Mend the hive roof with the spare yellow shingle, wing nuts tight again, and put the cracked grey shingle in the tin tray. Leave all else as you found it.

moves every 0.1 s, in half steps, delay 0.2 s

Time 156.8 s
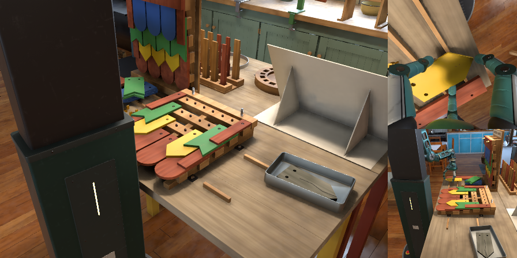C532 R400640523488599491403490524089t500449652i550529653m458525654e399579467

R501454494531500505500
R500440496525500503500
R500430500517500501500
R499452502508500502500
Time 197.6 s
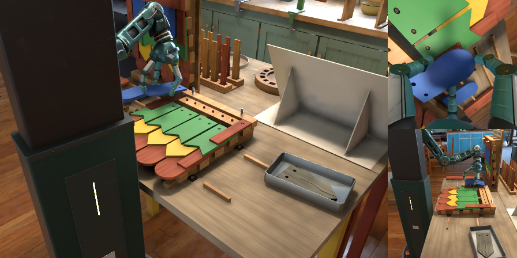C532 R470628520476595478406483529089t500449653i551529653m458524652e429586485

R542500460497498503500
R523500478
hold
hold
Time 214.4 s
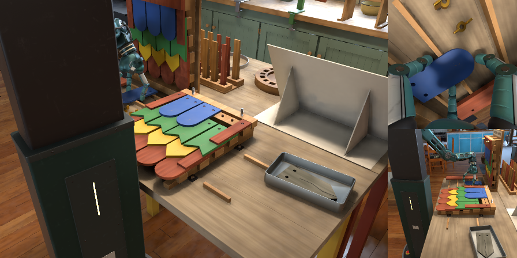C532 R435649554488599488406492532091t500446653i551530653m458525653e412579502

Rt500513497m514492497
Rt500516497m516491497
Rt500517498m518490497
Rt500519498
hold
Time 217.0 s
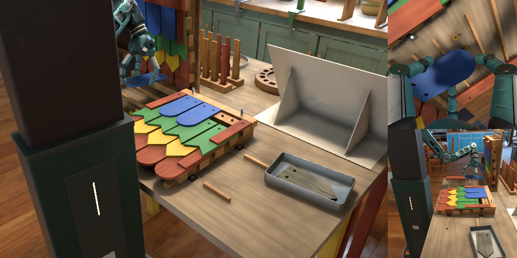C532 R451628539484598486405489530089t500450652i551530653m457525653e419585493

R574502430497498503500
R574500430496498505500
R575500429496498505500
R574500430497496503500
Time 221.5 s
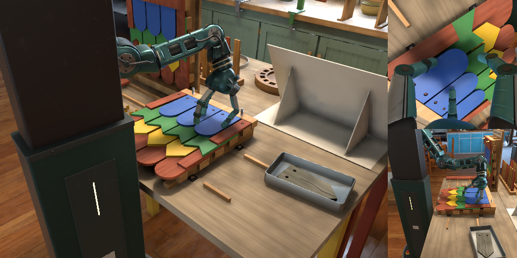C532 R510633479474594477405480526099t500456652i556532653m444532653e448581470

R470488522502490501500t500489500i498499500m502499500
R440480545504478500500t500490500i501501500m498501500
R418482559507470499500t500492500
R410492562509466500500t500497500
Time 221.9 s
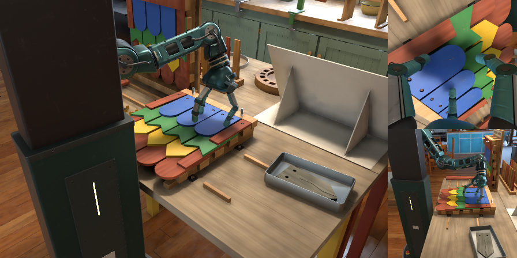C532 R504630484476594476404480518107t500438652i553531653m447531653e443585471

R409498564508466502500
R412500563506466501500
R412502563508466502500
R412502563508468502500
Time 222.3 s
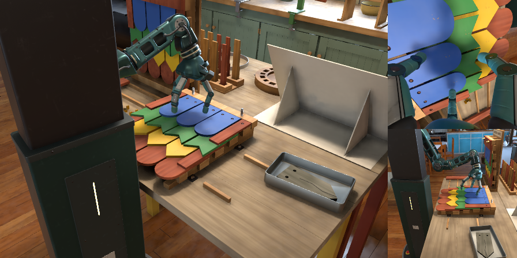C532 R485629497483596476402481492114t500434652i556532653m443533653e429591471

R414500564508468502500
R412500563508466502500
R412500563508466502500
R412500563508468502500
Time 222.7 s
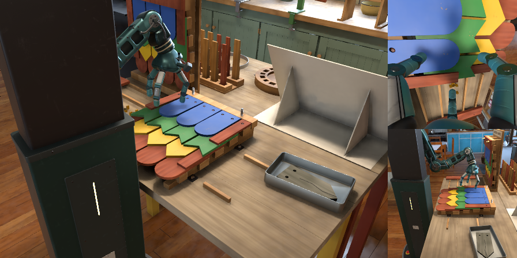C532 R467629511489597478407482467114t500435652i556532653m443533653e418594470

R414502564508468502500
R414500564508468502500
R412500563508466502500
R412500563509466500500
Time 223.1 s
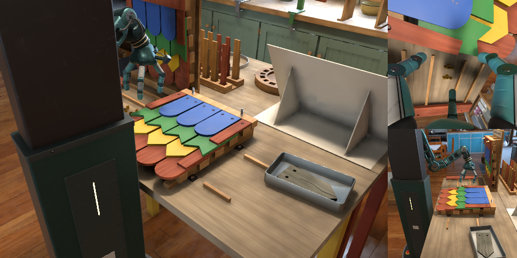C532 R448629525494598481418484445114t500435652i556532653m443533653e412595471

R412500563509466500500
R414500562508468502500
R414500562508468502500
R414500564508466502500
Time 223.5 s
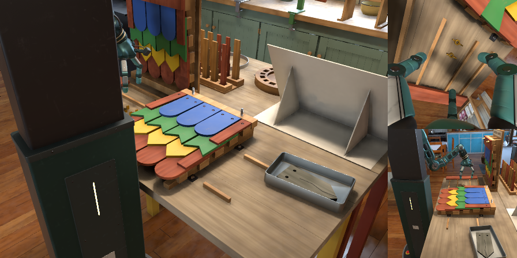C532 R430630538498599485434488425114t500435652i556532653m443533653e406595474

R414500564508466502500
R412500563511468501500
R412500563511468501500
R415506560508468502500
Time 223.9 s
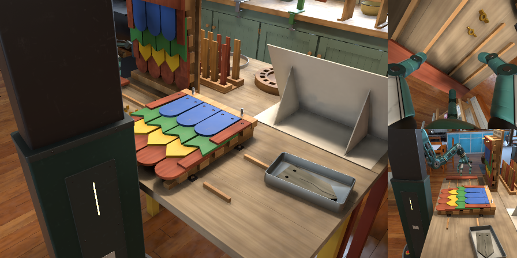C532 R411630552501600491455493411114t500435652i556532653m443533653e402593479

R428530553506472501500
R444556540506478501500
R468564523504486502500
R490554508504496502500
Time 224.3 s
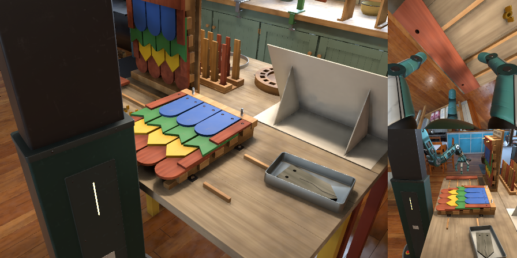C532 R395636563503600496474497403114t500435652i556532653m443533653e397591484

R500532500
hold
R501502498
hold
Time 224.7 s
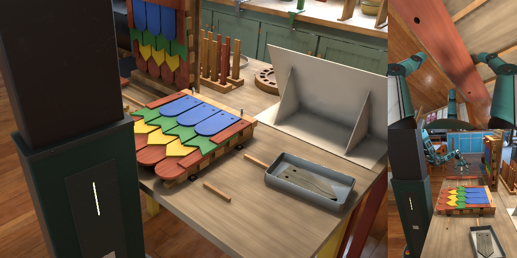C532 R394643565502600497476498403114t500435652i556532653m443533653e397591484

hold
hold
hold
R501512503500496500500
R501526503500494500500
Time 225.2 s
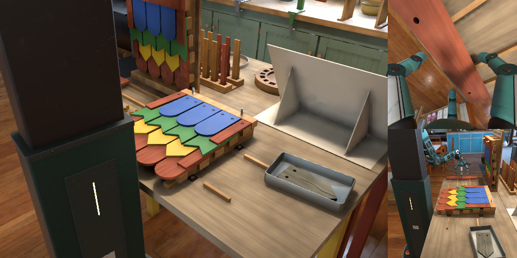C532 R394643564502600498476498403114t500435652i556532653m443533653e397591483

R499530502
R500528500
R500516500
hold
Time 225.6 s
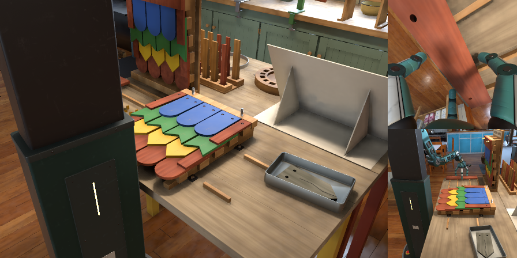C532 R394649565502600498478498402114t500435652i556532653m443533653e397591484

hold
Rt500506500i498499500m502499500
Rt500508500i496498500m504498500
hold
Rt500502500i496498500m504498500
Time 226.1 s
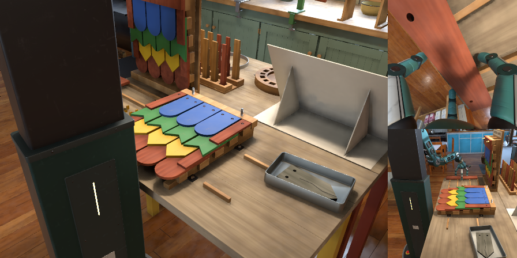C532 R394650565502600498478498402109t500439652i555532653m445532653e397592483

Ri496498500m504498500
Ri496498500m504498500
Rt500501500i496498500m504498500
Rt500503500i496498500m504498500
Ri496498500m504498500
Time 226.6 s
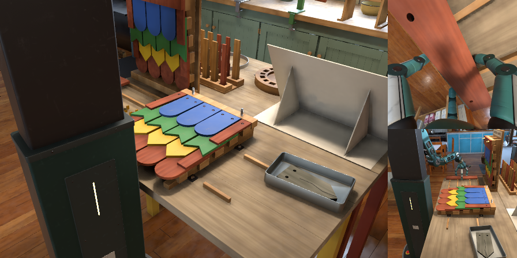C532 R394650565502600498478498402099t500441652i549529653m450529653e397592483

Rt500503500i499500500m504498500
R500500500t500498500m504498500
Rm504498500
Rm504498500
Rt500501500m501500500
Rt500507500i493496500m507496500
Rt500512500i485492499m514492499
Rt500515499i480489498m519489497
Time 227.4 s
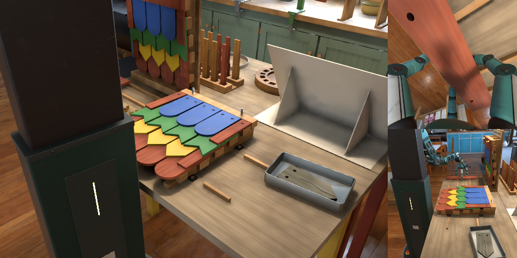C532 R394650565502600498478498402095t500443652i549528652m453527653e397592483

hold
hold
hold
R503500499
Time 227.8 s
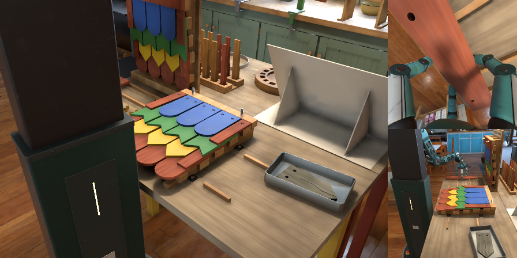C532 R394650565502600498478498402086t500450652i549528653m458524652e397591483

R503492499
R502480501
R502466501
R500460500
R498470499
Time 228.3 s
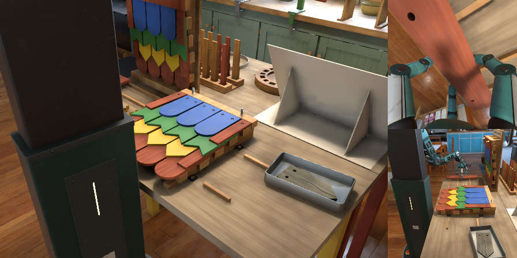C532 R394646565502600498478498402085t500451652i550529653m459523652e397592483

hold
hold
hold
R500484500
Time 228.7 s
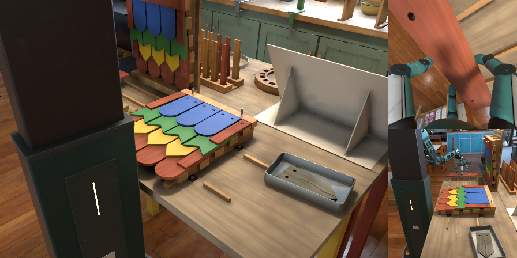C532 R394642565502600498478498402085t500451652i550529653m460523652e397591484

R500464500
R503444499
R509432495498504499500
R532438482498514499500
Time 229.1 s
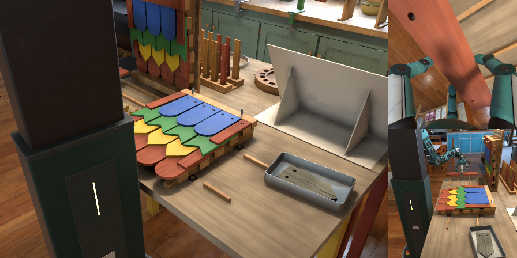C532 R394636565502600498478498402085t500451652i550529653m460523652e397591484

R560452466500526500500
R576476454500532500500
R584490451500536500500
R585498449498536499500
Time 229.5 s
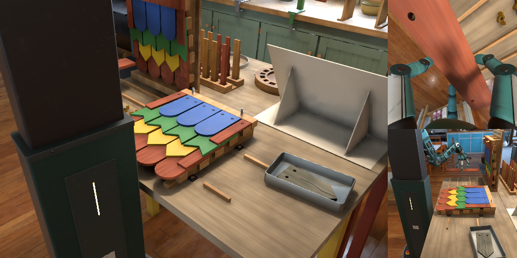C532 R405625559502600498463499407085t500451652i550529653m460523652e400592482

R586500451498536499500
R585500453498536499500
R587500454499536497500
R589498455499536497500
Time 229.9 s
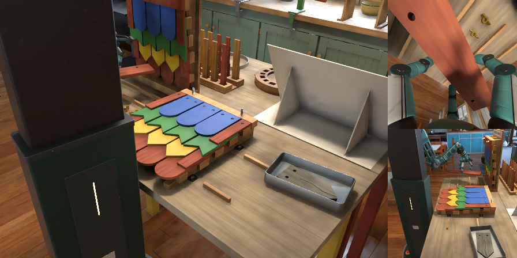C532 R423625548501600497440498420085t500451652i550529653m460523652e405594476

R588498457500534500500
R592498458500534500500
R593500459499536497500
R594500462499536497500
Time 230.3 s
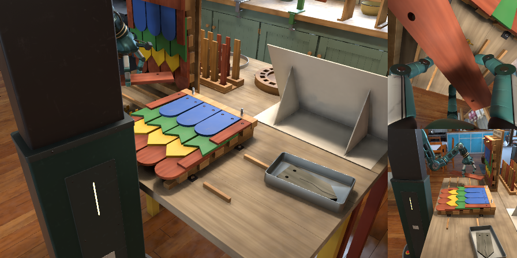C532 R442625539500600497421498438085t500451652i550529653m460523652e409595473

R594498464498536499500
R595498466500536500500
R595498466499534497500
R596498467499534497500
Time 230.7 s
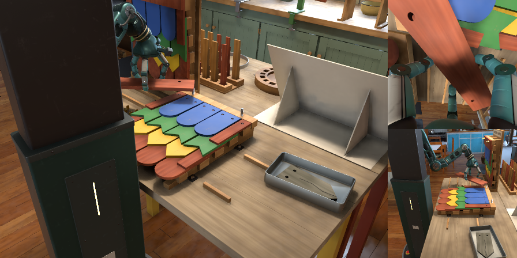C532 R462625531499600497408498461085t500451652i550529653m460523652e416594474

R597498470501534498500
R598498472501534498500
R598498472499534497500
R598498474499534497500
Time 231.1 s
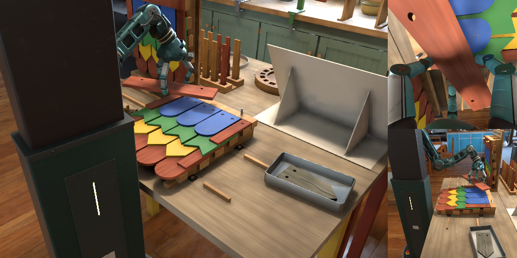C532 R483625524499600497401498486085t500451652i550529653m460523652e426591477

R598498474501534498500
R598498474501532498500
R595500475500532500500
R576506482500526500500
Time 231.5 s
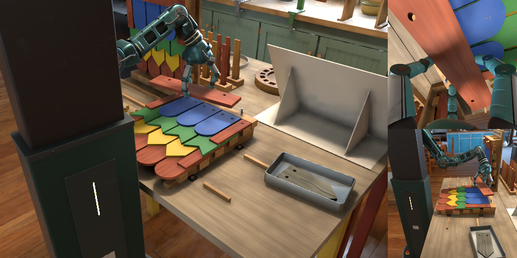C532 R504625519498600498401499511085t500451652i550529653m460523652e438584480

R552510488499518497500
R525508494499508497500
hold
hold
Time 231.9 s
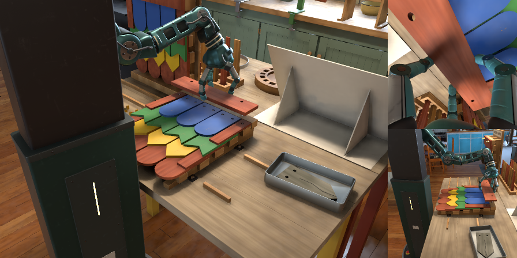C532 R516627516498600498403499525085t500451652i550529653m460523652e447577483

hold
hold
R500500500
hold
hold
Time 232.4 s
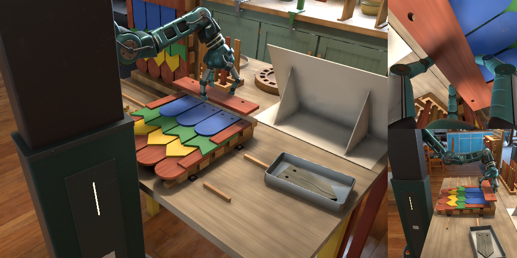C532 R516627516498600498403499525085t500451652i550529653m460523652e447577482

R499506497
R500514496503502499500
R501516498
R500514500
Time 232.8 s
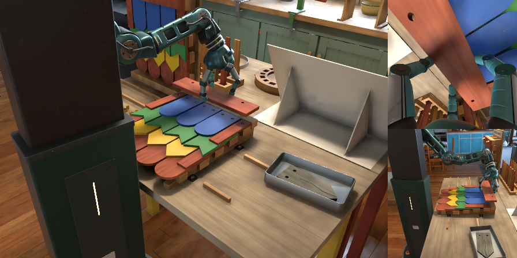C532 R516629515499600498403499525085t500451652i550529653m460523652e447578482

R500514500
R500516500
R500516500
R500516500
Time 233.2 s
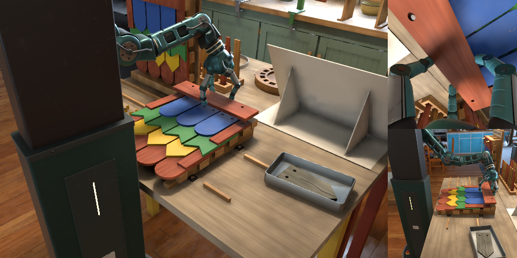C532 R516632515499600499403499525085t500451652i550529653m460523652e446578482

R498516499
R498516499
R500510500
R500504500
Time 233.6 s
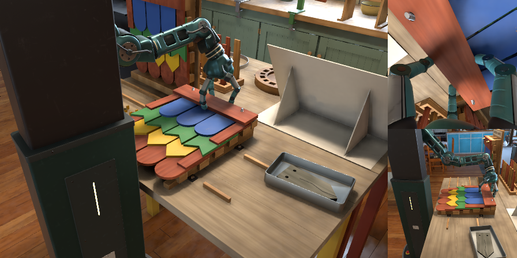C532 R516636515499600499403499525085t500451652i550529653m460523652e446578482

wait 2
Rt500488500i506504500m492505501
Ri508505499
Rt500488499i509505499m492505500
Rt500488499i508505499m491505500
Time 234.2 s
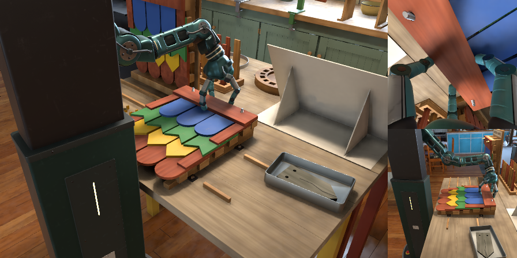C532 R516636515499600499403499525090t500448653i551530653m458524653e447578482

Rt500492500m491505500
Rt500496501i502501501m492505500
Rt500499501i497498502m495503499
Rt500501500i495497502
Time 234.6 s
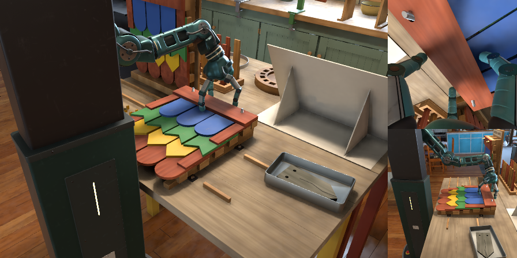C532 R516636515499600499403499525114t500433652i559534652m447531653e446578482

Rt500501500i493496502
Ri491495501
hold
Ri492495501
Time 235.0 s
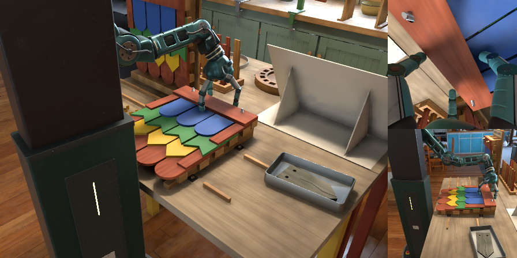C532 R516636515498600498403499525114t500434652i557533653m444533652e447578482

Ri492496501
hold
Ri493496500
Ri494497500
R502500501t500502500i500500499m503498500
R502468501t500508500i497498500m508495501
R497434503t500512500i492496500m512493501
R461438509500492500500t500511500i490494500m511494500
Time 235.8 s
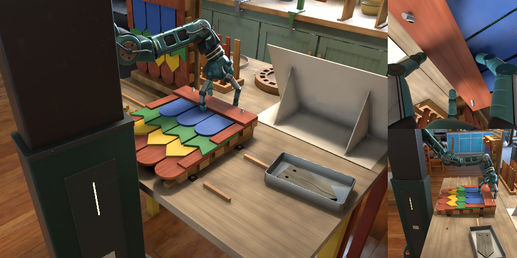C532 R516635515498600498403499525109t500435653i552530653m445532652e446578482

R418468515500484500500t500508500i490494500m510494500
R394490520500480500500t500505500i490494500m510494500
R389498522502480501500t500504500i490494500m510494500
R389502522501480503500t500507500i489494500m510494500
